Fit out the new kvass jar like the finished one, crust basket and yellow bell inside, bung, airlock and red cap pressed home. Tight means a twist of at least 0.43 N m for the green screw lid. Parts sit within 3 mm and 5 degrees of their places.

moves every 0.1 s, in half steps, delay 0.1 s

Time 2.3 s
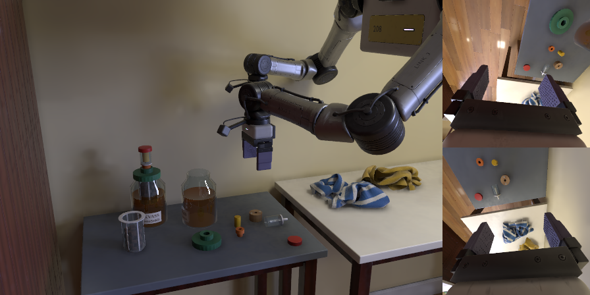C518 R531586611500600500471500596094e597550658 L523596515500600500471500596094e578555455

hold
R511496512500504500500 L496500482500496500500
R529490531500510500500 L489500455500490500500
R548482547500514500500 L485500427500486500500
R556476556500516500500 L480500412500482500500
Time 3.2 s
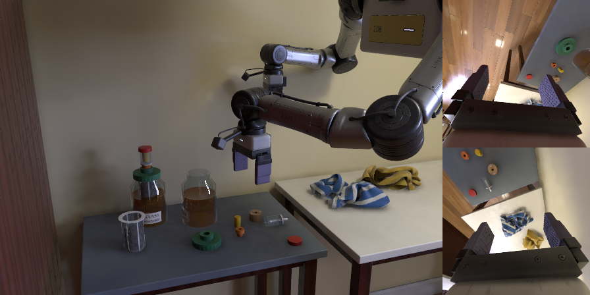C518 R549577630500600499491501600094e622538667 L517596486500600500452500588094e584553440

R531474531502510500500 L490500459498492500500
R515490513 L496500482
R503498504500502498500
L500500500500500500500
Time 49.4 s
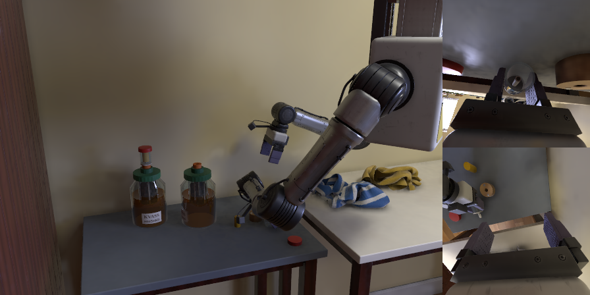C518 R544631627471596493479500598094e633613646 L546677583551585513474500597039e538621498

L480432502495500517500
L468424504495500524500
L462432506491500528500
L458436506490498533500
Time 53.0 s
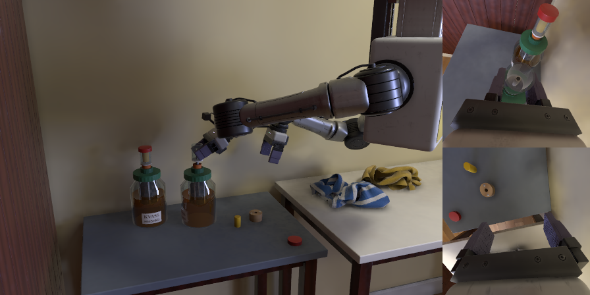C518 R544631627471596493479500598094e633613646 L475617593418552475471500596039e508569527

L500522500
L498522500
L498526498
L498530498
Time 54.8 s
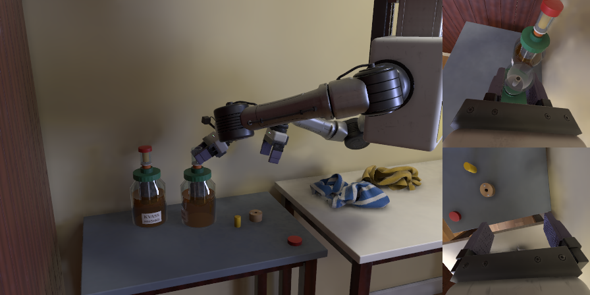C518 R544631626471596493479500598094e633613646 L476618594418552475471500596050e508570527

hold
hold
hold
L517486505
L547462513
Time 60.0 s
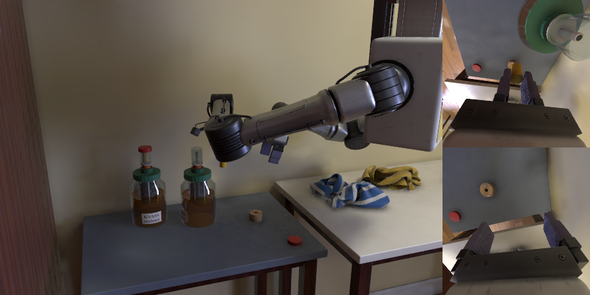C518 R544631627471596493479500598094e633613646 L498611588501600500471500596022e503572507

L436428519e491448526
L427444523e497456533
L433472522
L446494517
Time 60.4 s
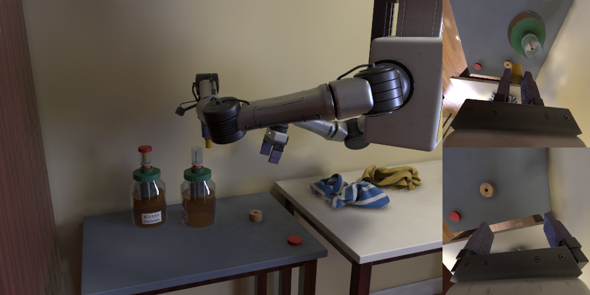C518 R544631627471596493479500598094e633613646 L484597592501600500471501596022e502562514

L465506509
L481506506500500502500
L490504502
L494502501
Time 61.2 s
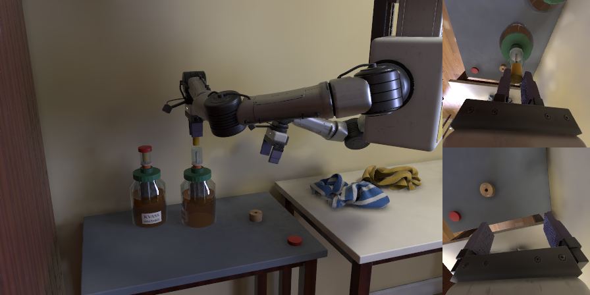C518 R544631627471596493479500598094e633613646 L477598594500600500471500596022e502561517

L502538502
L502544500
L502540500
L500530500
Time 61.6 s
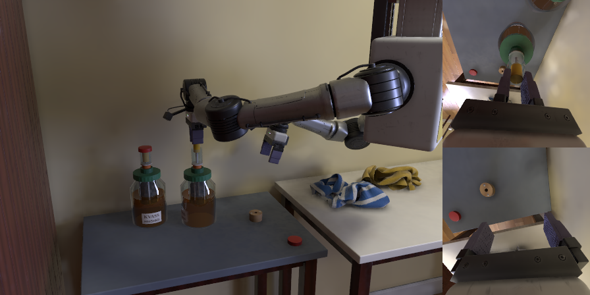C518 R544631626471596493479500598094e633613646 L477606594500600500471500596022e503566517

L500520500500500500510
L500510500500500500507
hold
hold
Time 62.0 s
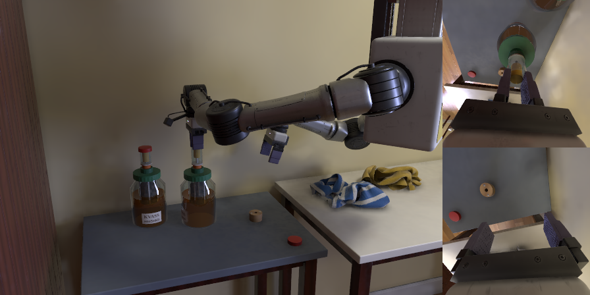C518 R544631626471596493479500598094e633613646 L477609594500600500471500596025e504567517

hold
hold
hold
hold
L509474496
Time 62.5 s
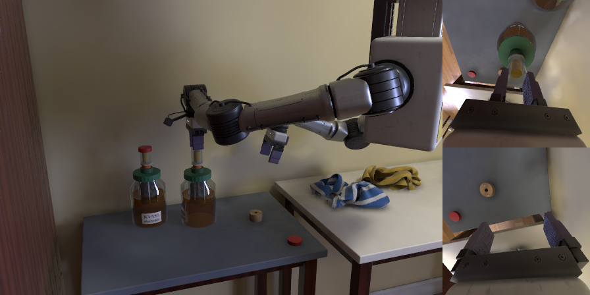C518 R544631627471596493479500598094e633613646 L477609594500600500471500596029e504567517

L522454489
L542464477e489490465
L563496467500500500539e491506453
L580524460
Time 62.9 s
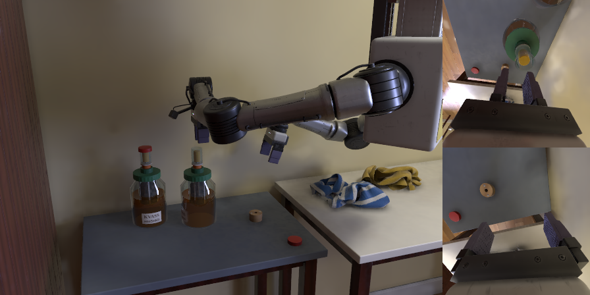C518 R544631627471596493479500598094e633613646 L486603590500600500471500596029e502566510

L589542456
L591554455
L587562456
L584568459
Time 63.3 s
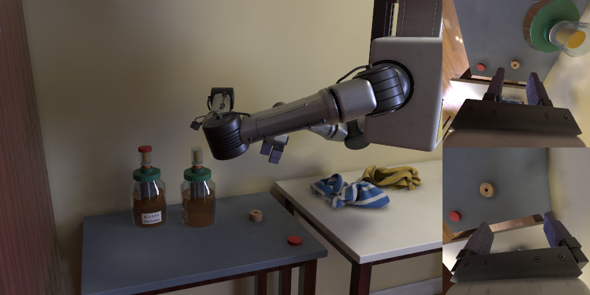C518 R544631627471596493479500598094e633613646 L505613580499600500471500596051e503575499

L580572460e513540463
L578574460e516538466
L576576460
L574578463
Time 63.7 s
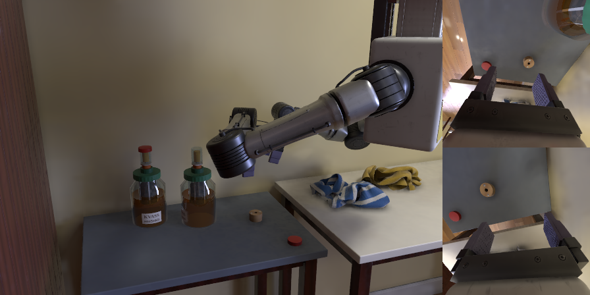C518 R544631626471596493479500598094e633613646 L521629572500600500471500596068e506584492

L573578465
L573578465
L570580463
L570582463e529544480
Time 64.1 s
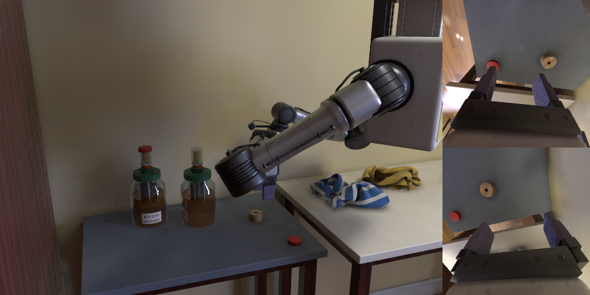C518 R544631627471596493479500598094e633613646 L537646564500600500471500596068e512594487

L569582466e529542484
L569582468e534544485
L567582466e536544485
L555570471
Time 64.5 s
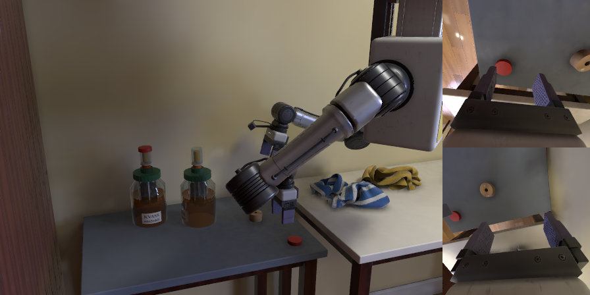C518 R544631627471596493479500598094e633613646 L552664557500600500471500596068e520604483

L542552477
L524530489
L511514496
hold
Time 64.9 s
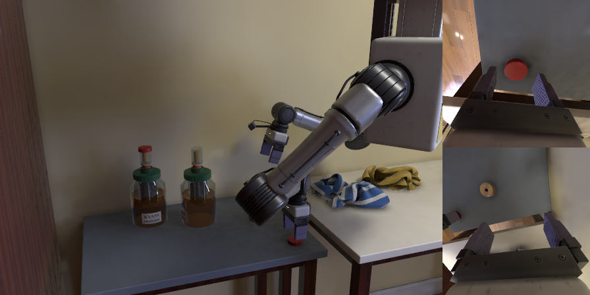C518 R544631627471596493479500598094e633613646 L558672554500600500471500596068e524608482

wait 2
L500500500
L500502500
L500514500
L500526502
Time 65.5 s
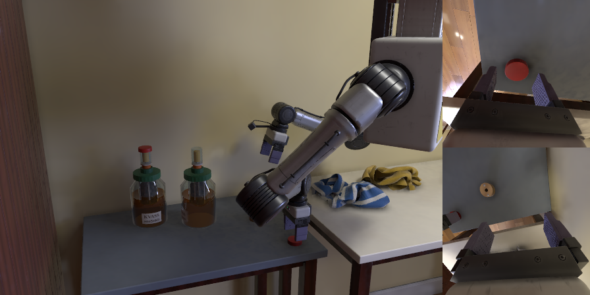C518 R544631626471596493479500598094e633613646 L558673554500600500471500596068e524608482

L502530502
L502528502500500500460
L500520500500500500460
L500508500500500500460
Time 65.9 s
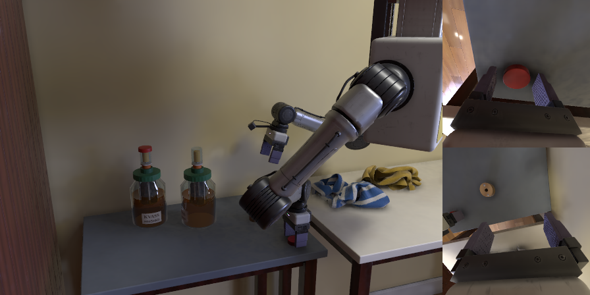C518 R544631627471596493479500598094e633613646 L559679554500600500471500596068e526611482

L500502500
L500500500500500500460
L500500500500500500460
L500500500500500500460
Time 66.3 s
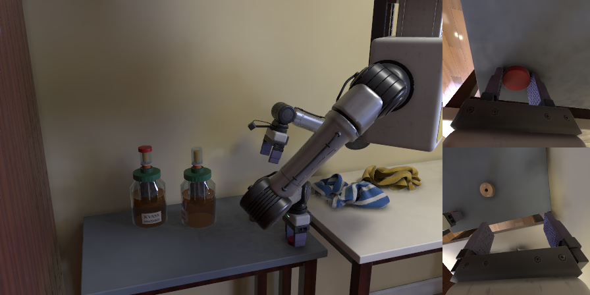C518 R544631627471596493479500598094e633613646 L559679554500600500471500596047e526611482

L500500500500500500490
L500500500500500500490
L500500500500500500490
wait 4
L489464506e482482504
L478432513e470468504
L463424518e468466504
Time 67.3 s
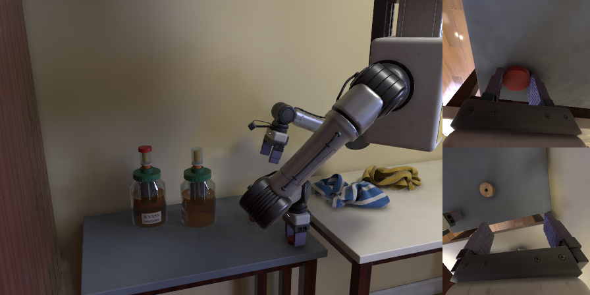C518 R544631626471596493479500598094e633613646 L557674555500600500471500596046e523607483

L455432521e471468506
L446430527e467462511
L439424531e464456515
L433420534
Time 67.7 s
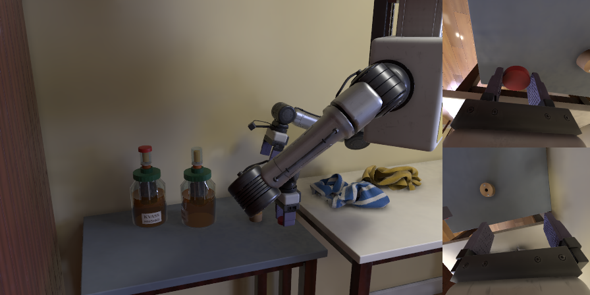C518 R544631626471596493479500598094e633613646 L547659560500600500471500596046e516599485

L433418532
L433420532
L433422534
L431424534
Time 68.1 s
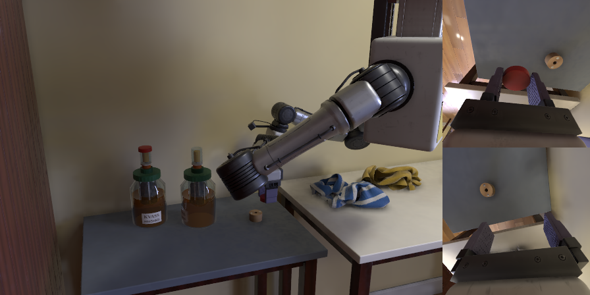C518 R544631626471596493479500598094e633613646 L532641566500600499471501596046e510590489

L431424534
L430426537e476452525
L428428537e477450529
L426428537
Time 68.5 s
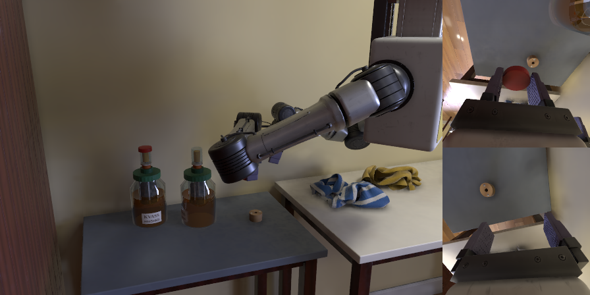C518 R544631626471596493479500598094e633613646 L517625574500600500471500596046e505580494

L426432537
L422436538
L418442541
L415450544
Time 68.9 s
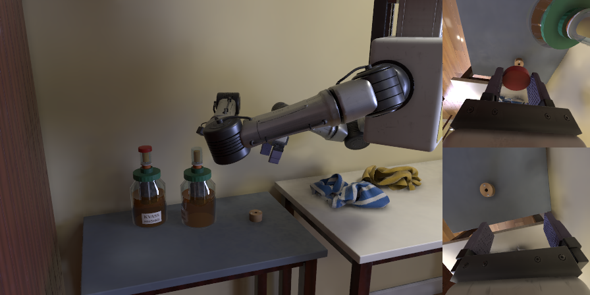C518 R544631626471596493479500598094e633613646 L501610582500600499471501596046e502571503

L413462544
L422480538
L435498531
L455506521
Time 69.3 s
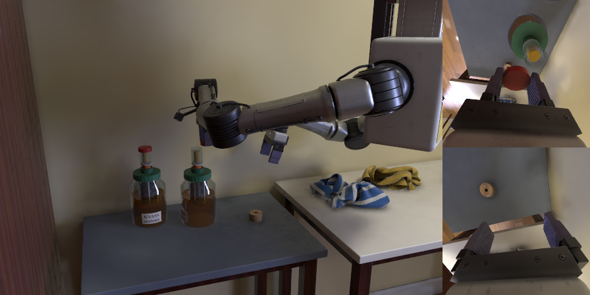C518 R544631627471596494479500598094e633613646 L483603591501600499471501596046e502566513

L472508514
L485506507
L491504504
L495502503
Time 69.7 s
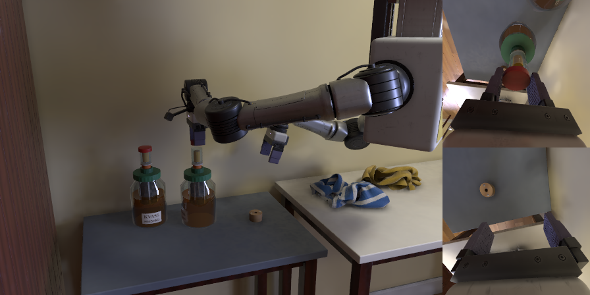C518 R544631627471596493479500598094e633613646 L478604594500600500472500596046e503565517

hold
L500502500
hold
hold
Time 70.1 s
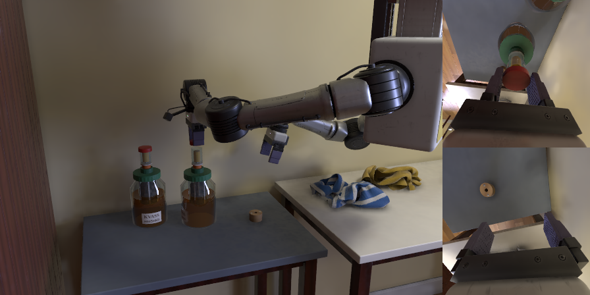C518 R544631627471596493479500598094e633613646 L477605594500600500471500596046e503565517

hold
L500514500e500498498
L498526500
L498528500
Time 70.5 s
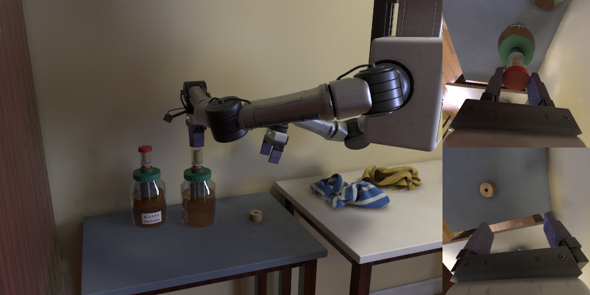C518 R544631627471596493479500598094e633613646 L477608594500600500471500596046e503566517

L500524500
L500522500
L500520500
L500524500
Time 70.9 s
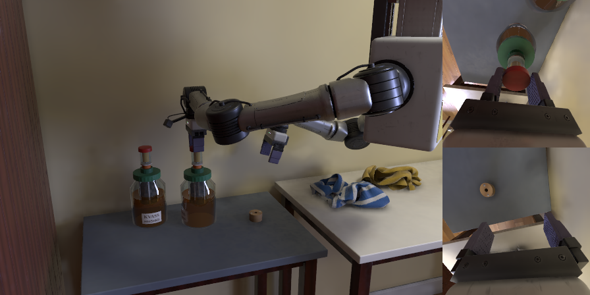C518 R544631626471596493479500598094e633613646 L477611594500600500471500596046e504567517

L500528500
hold
hold
L502518498
L502510498
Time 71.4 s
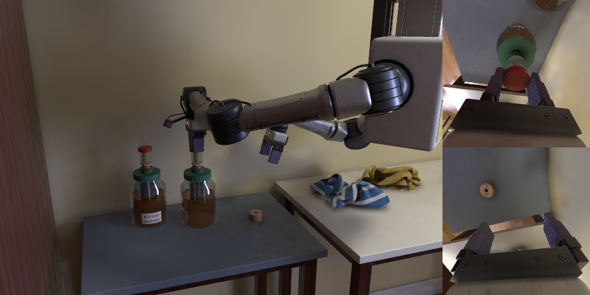C518 R543631626471596493479500598094e633613646 L477611594500600499471501596046e504567517

L500502500
L500496500
hold
hold
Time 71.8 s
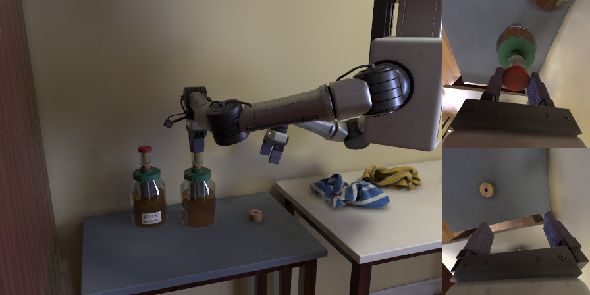C518 R544631627471596493479500598094e633613646 L477611594500600500471500596046e504567517

L500496500500500498516
hold
hold
hold
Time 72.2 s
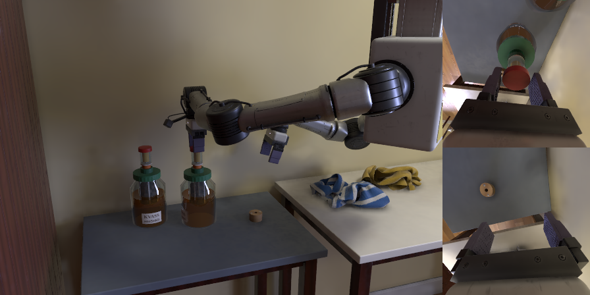C518 R544631627471596493479500598094e633613646 L477610594500600500471500596061e504567517

hold
hold
L500496500
L504472497
L510446490
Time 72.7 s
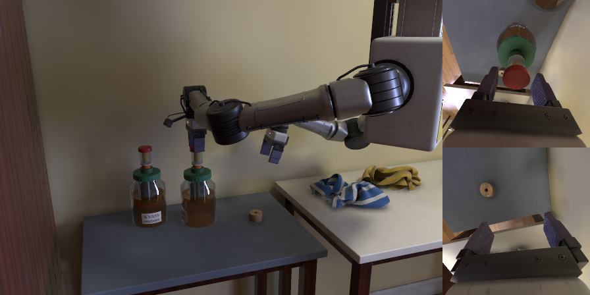C518 R544631627471596493479500598094e633613646 L477608594500600499472501596062e503566517

L527440474
L547450458
L562462445e487494433
L567470440e489494433
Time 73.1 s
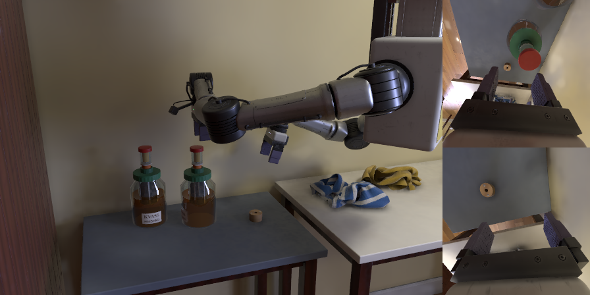C518 R544631626471596493479500598094e633613646 L486597586500600500471500596062e501564507

L555478450e493496446
L538484466e494488462
L523492481e496486478
L511496492e496482491
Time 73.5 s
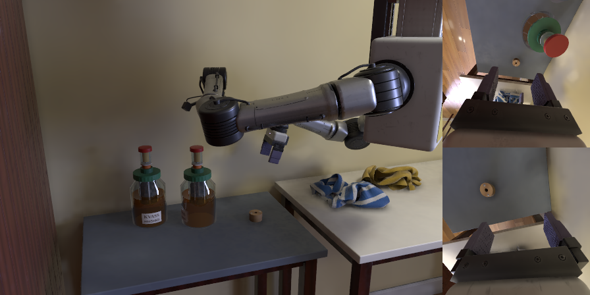C518 R544631627471596493479500598094e633613646 L495593578500600500471500596062e499561498

hold
L500500500
hold
hold
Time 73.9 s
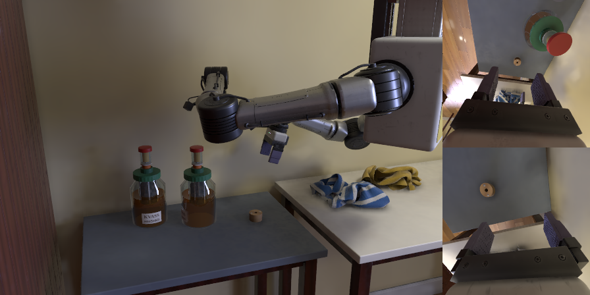C518 R544631627471596493479500598094e633613646 L496593578500600499472501596062e499560497

hold
hold
hold
hold
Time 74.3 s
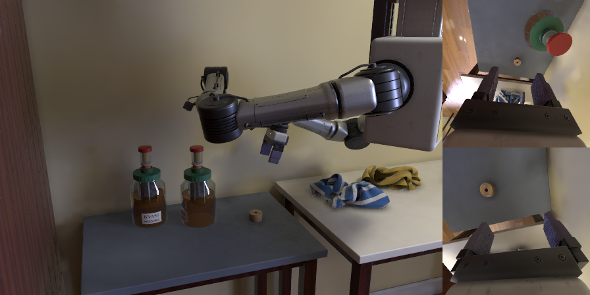C518 R544631627471596493479500598094e633613646 L496593577500600499471501596062e499560497

hold
hold
hold
hold
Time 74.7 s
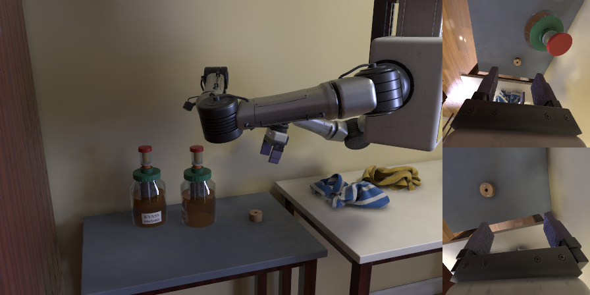C518 R544631626471596493479500598094e633613646 L496593577500600499471501596062e499560497

done
